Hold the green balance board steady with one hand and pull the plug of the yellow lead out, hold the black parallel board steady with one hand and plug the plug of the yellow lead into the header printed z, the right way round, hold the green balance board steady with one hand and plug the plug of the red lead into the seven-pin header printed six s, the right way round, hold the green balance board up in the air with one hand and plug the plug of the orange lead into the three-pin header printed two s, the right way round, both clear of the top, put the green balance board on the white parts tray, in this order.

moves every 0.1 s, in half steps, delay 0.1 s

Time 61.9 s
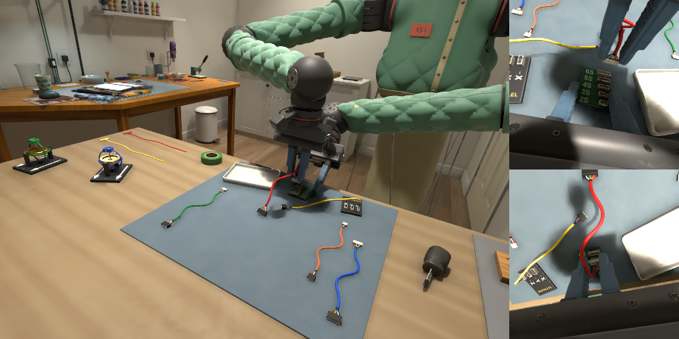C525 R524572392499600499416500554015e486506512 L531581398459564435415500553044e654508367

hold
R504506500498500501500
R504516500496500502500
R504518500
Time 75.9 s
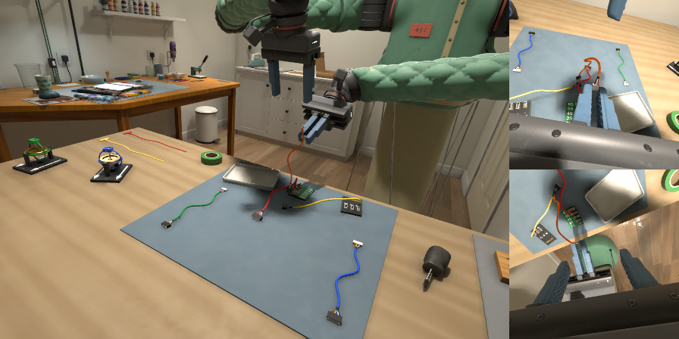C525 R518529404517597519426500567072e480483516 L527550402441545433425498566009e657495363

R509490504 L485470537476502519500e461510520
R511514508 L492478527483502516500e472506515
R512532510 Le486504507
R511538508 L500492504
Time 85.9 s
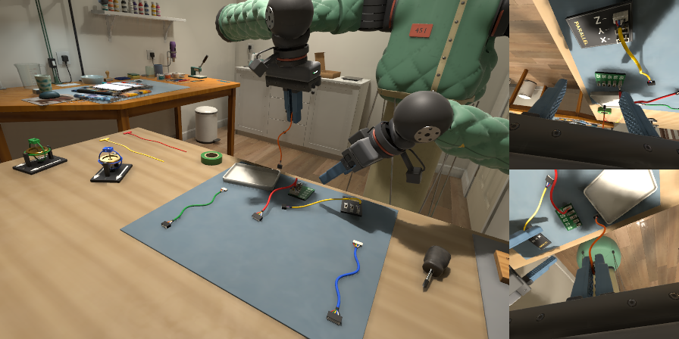C525 R522542407518597518426502568005e480490520 L545569392454575548427499432077e692552379

L471512504522476525500
L468512503522476525500
L470510502522476525500
L474508502517482520500
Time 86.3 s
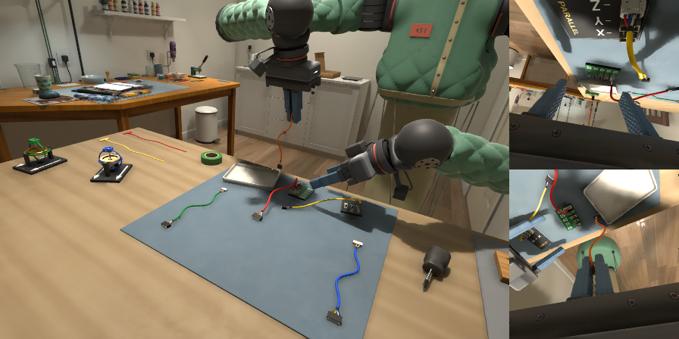C525 R522542407518597518426502568005e480490520 L538572392435558549439499421077e695563387

L483506502512486514500
L492500502505492509500
hold
hold
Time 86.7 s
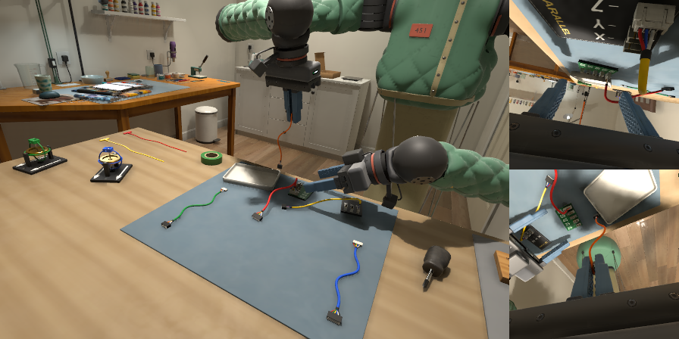C525 R522542407518597518426502568005e480490520 L534573393426549547446500416077e696570394

hold
L497502504500500500497
L490510507500500500495
L481518515
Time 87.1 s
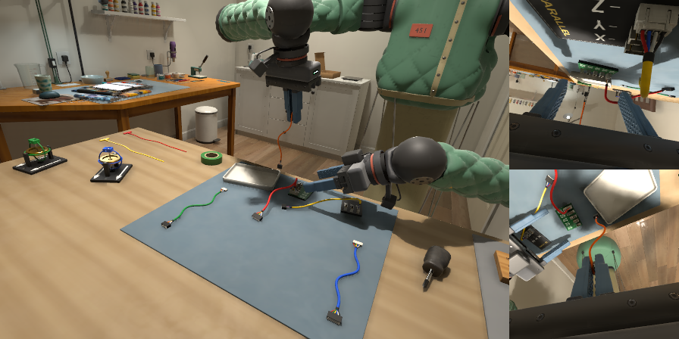C525 R522542407518597518426501568005e480490520 L534574393426549547446500416072e696570394

L474522520500502500500
L476520519
L484514513
R504496500 L489510510
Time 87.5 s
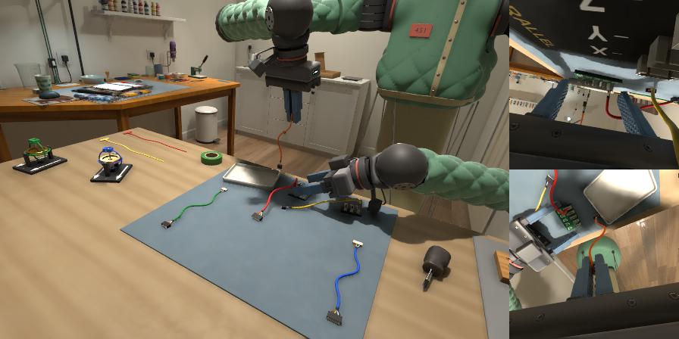C525 R522542407518597518426502568005e480490520 L529578396427549548445500416072e691572397

L491510509
L490508507
L492506506
L496502505
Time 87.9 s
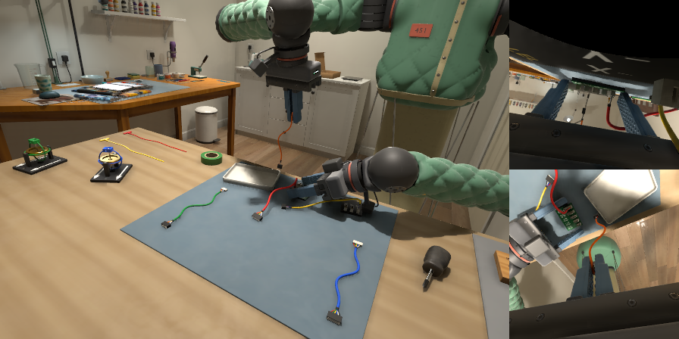C525 R522542407518597518426501568005e480490520 L526581398427549548445500416072e689573398

hold
L501500502500500500460
L501500502500500500460
L501498502500500500460
L502498504500500500460
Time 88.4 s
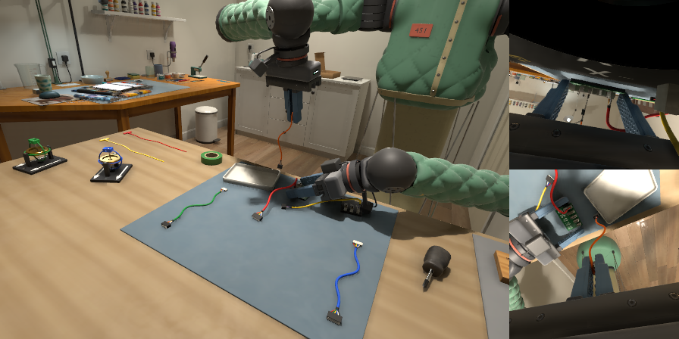C525 R522542407518597518426502568005e480490520 L526581398427549548445500416061e688573399

L502498504500500500490
L503498501500500500490
L503498501500500500490
hold
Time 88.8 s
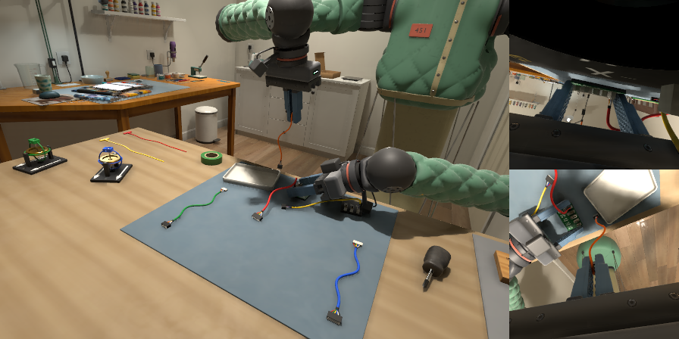C525 R522542407518597518426502568005e480490520 L526581398427549548445500416059e688573399

hold
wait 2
R503496501497496504500 L503490501
R503494501492494506500 L503478501e491490491
R505490502486488512500 L501462502e488486486
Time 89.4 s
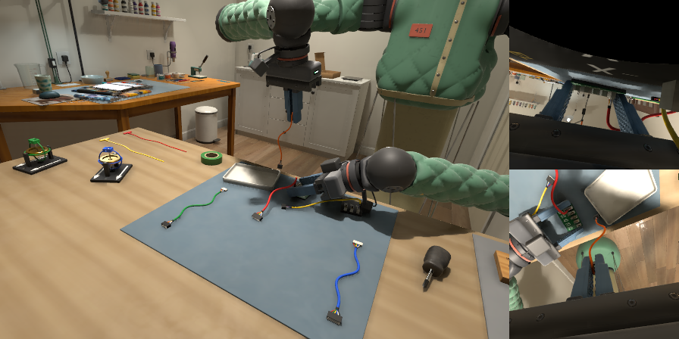C525 R522542407517597517425501566005e480490520 L526581398427549548445500416059e688573399

R506488503482484516500 L501452502e485484485
R506488503479484520500 L502442504e484484486
R505488502481484519500 L501432502e482480482
R504490500485486515500 L499426503e479478482
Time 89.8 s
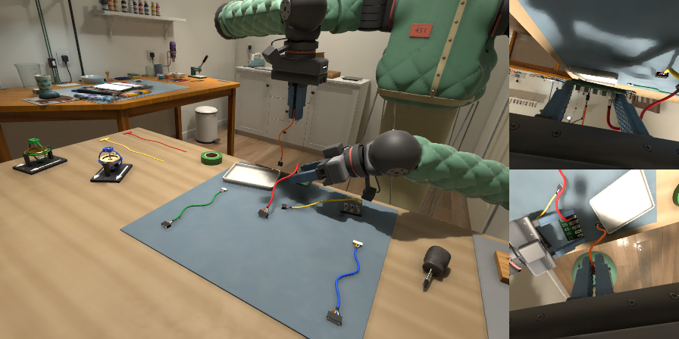C525 R523541408504600505419501558005e479488524 L526571399427549548445500416059e688570395

R504492498489492510500 L497428504e477478483
R502494499 L497430506e476478483
R503496501498498501500 L494436510e475480486
L488450515
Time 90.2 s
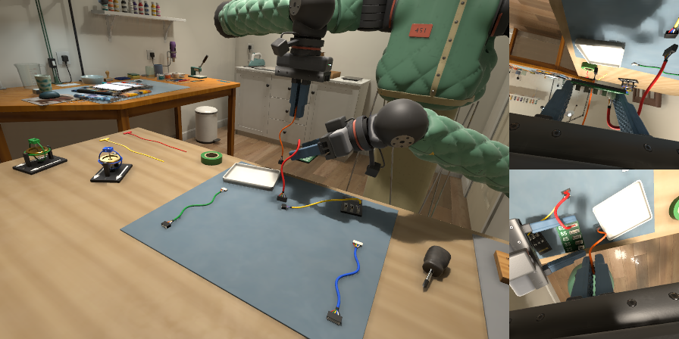C525 R523540407498600499416499554005e478487526 L524557400427549548445500416059e685565391

L482462521
L483476523
L487480518
L494488510
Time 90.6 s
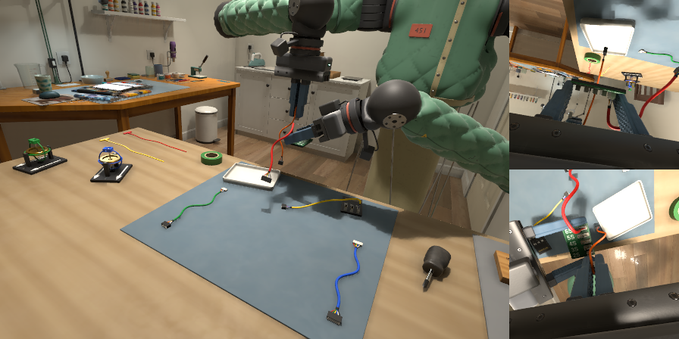C525 R523540408499600499415500553005e478487526 L521550404427549548445500416059e681563390

hold
hold
hold
hold
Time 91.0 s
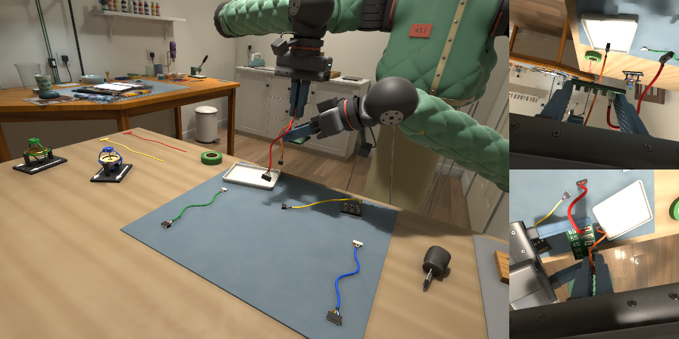C525 R523540407499600499415499553005e478487526 L520549404427549548445500416059e679563390

hold
hold
hold
hold
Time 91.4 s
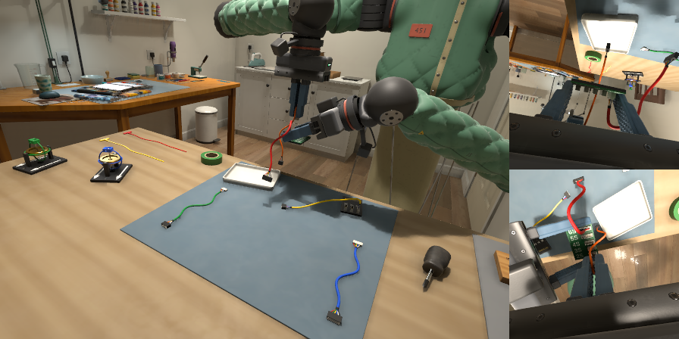C525 R523540408499600499415500553005e478487526 L520549404427549548445500416059e679563390

hold
hold
hold
R504506500
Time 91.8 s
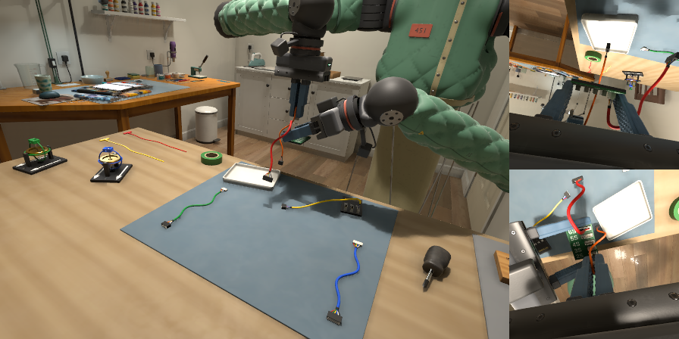C525 R523540408499600499415499553005e478487526 L520549404427549548445500416059e679563390

R505516497499500503500
R505520497
R504516498 L503496501
R503514501
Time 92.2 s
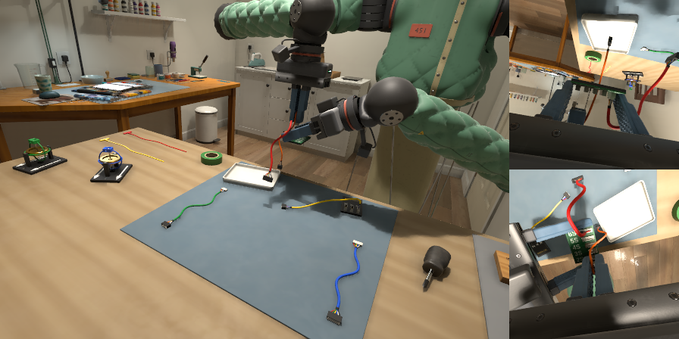C525 R523543407498600498415499553005e478488526 L520550404427549548445500416059e679563390

R503510501
hold
hold
hold
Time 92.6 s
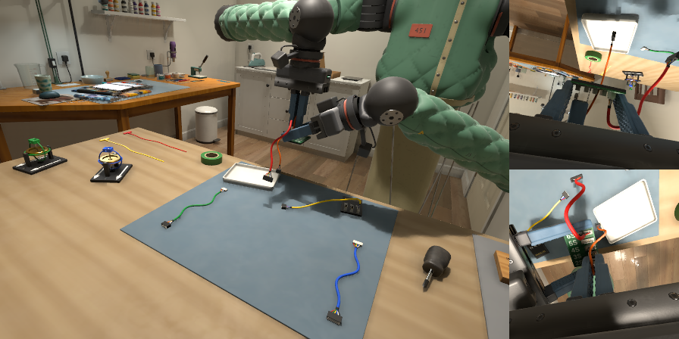C525 R523546407498600498415499553005e479490526 L520549404427549548445500416059e679563390

R504500500501500502500
R504504500
R504506500
R503506501
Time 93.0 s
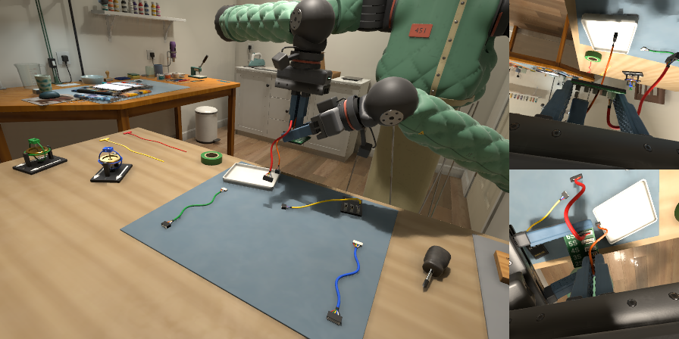C525 R523546407497600499415498553005e479490525 L520550404427549548445500416059e679563390

R503506501
R503506501
R504508500
R504510500
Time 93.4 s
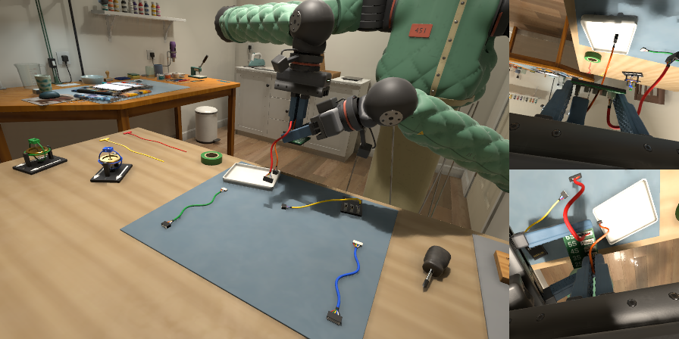C525 R523547407497600499415498553005e479490525 L520550404427549548445500416059e679563390

hold
hold
hold
R504508500
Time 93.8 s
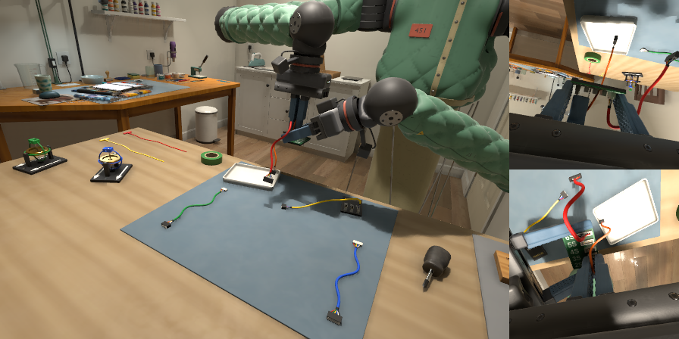C525 R523548407497600499415498553005e479491525 L520550404427549547445499416059e679563390

R504512500
R504514500
R504514500
hold
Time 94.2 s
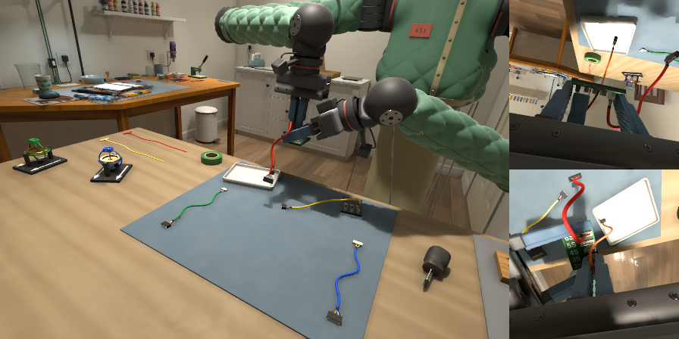C525 R523549407497600499415498553005e479491525 L520550404427550547445499416059e679563390

hold
hold
R504502500
R504496500
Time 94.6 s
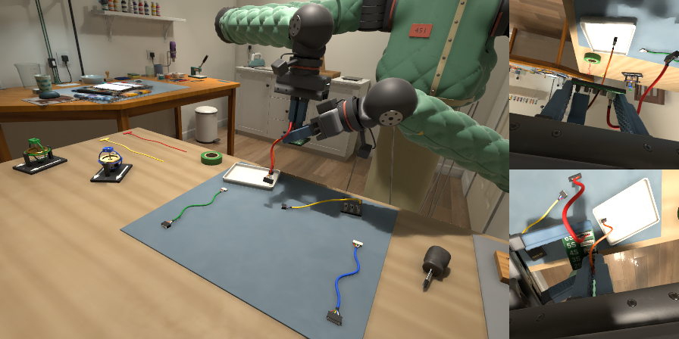C525 R523549407497600499415498553005e479491525 L520550404427550547445499416059e679563390

R504490500
R504488500
hold
R504494500
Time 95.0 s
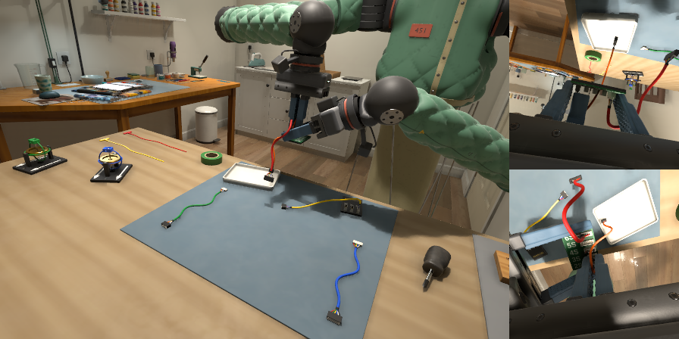C525 R523548407497600499415498553005e479491525 L520549404427549548445500416059e679563390

hold
hold
R504496500500500500514
hold
hold
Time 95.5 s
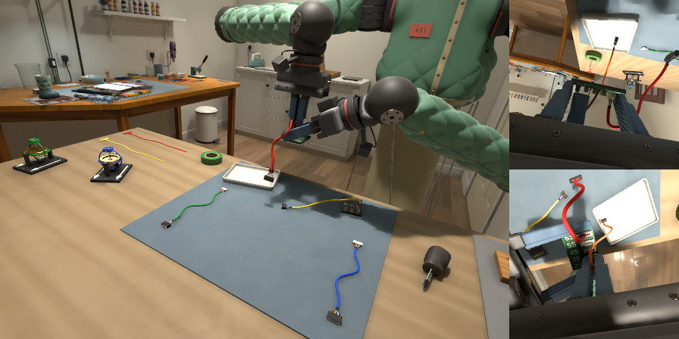C525 R523548407497600499415498553005e479491525 L520549404427549548445500416059e679563390

hold
hold
R503486501
R504472503
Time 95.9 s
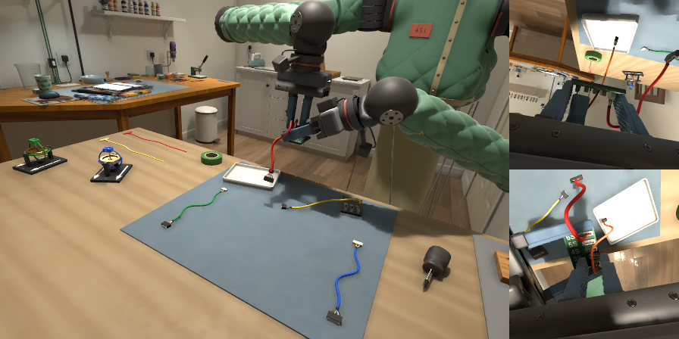C525 R523548407497600499415498553019e479490525 L520549404427549548445500416059e679563390

R504454503
R504444503500500500503
R495440507
R482444514501500502511 L501498502
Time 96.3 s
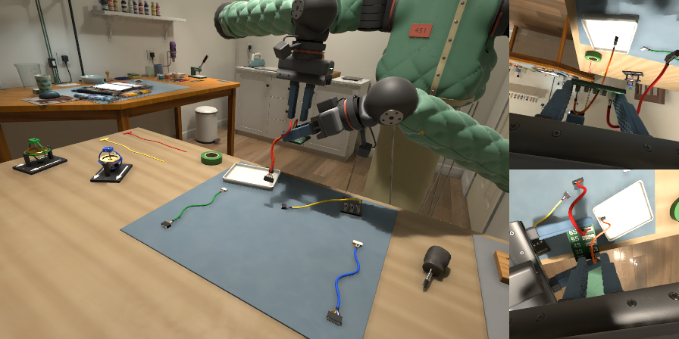C525 R524540407497600499415498553019e478487525 L520549404427549548445500416059e679563390

R457462529 L494500505500508500500
R434480546500500500500e488484554 L488502511500516500500
R417490557e488492567 L477502517500526500500
R413490559e490496564 L469506523500534500500
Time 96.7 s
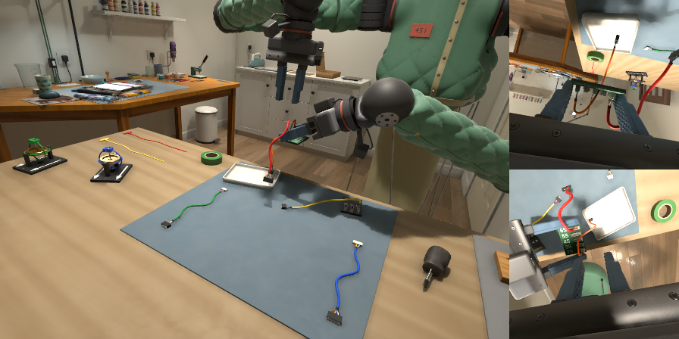C525 R515532413496600499415497553030e476483533 L518550405430549552441500420059e676562390

R412494557e492496563 L465506523500538500500
R412494557e495500564 L466508522500540500500
R414490556e497498563 L470504520498540501500
R417492557 L471506522498538501500
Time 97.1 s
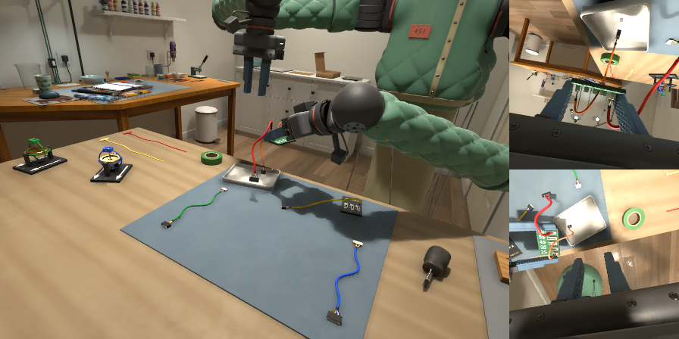C525 R496531424497600499415498553030e474481549 L511552409446549568422500438059e662557391

R415492558 L468508521500538500500
R413492559 L466506522500540500500
R420492553 L468508521497540499500
R431492545 L469508518497538499500
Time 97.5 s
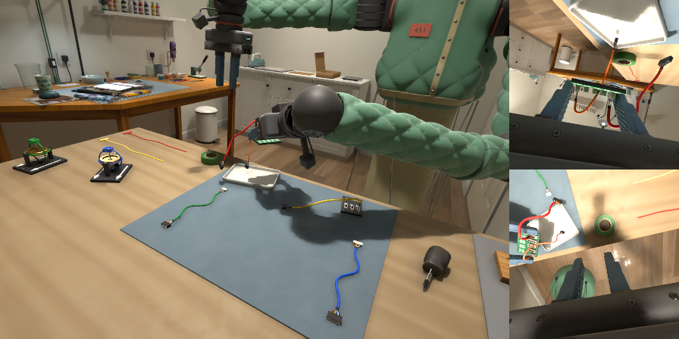C525 R478531436497600499415498553030e474480563 L504554414466548581408500462059e645549394

R451492532 L474516516498534501500
R473494521 L483528511500528500500
R491494509 L496540505500518500500
L506546499
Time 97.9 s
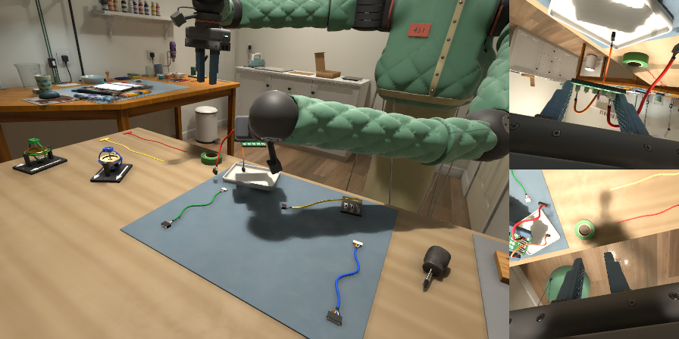C525 R466530443497600499415498553030e474479571 L498559417487549586401500486059e629540400

R504496500 L511552494
L511550494
L508542498
L507532501
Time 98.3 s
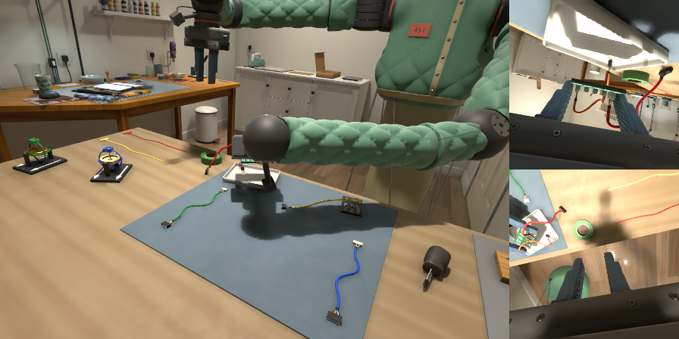C525 R466530444497600499415498553030e474479571 L499569416490549587401500488059e627541402

R503496501 L504516500
hold
R503496501
hold
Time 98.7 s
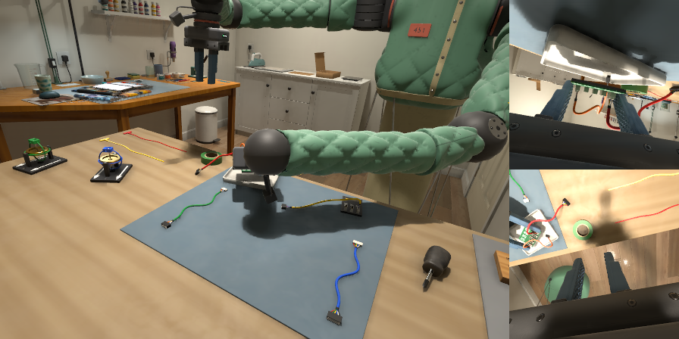C525 R466530444497600499415498553030e474479571 L499574416490549587401500488059e628543403

hold
hold
L503494501
hold
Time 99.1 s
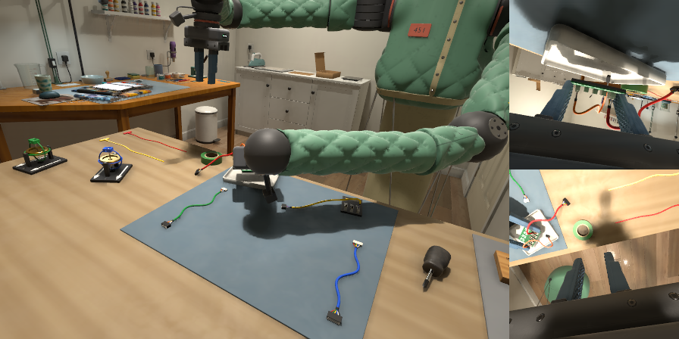C525 R466530444497600499415498553030e474479571 L499574416490549587401500488059e628543403

L504494503
hold
hold
hold
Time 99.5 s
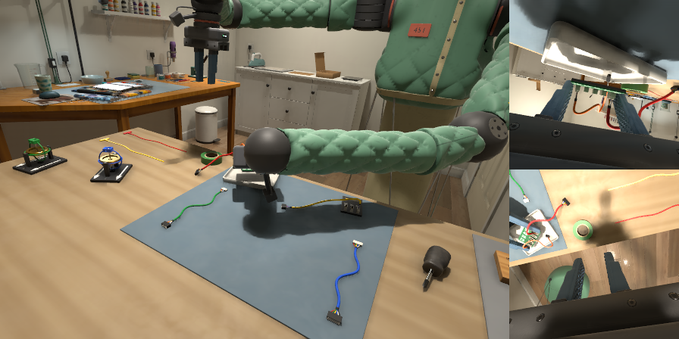C525 R466530444497600499415498553030e474479571 L499574416490549587401500488059e628543403

L503506501
L504514503
L504518503
L504514503
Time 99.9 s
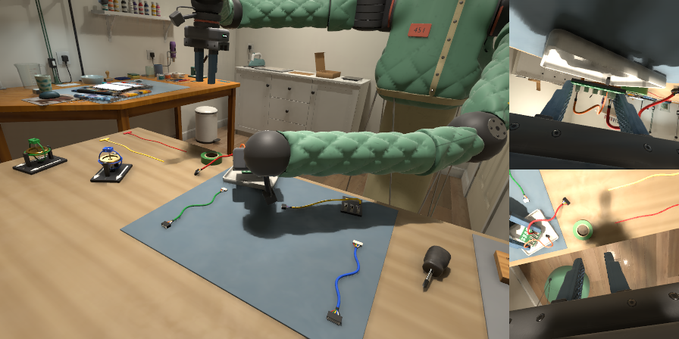C525 R466530444497600499415498553030e474479571 L499576416490549587401500488059e628543404

L503512501
L503510501
L503510501
L505508502e480486506
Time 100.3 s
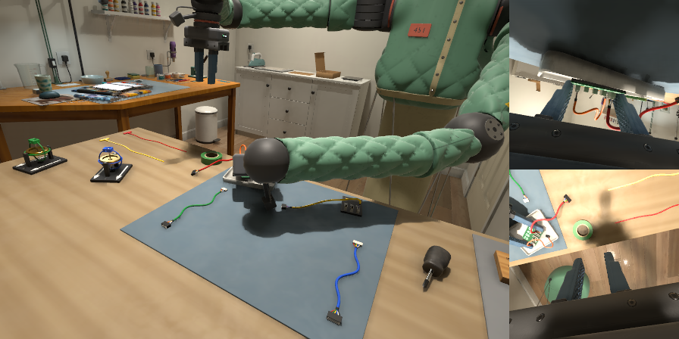C525 R466530444497600499415498553030e474479571 L499579416490549587401500488059e627544405

hold
L504498498
hold
hold
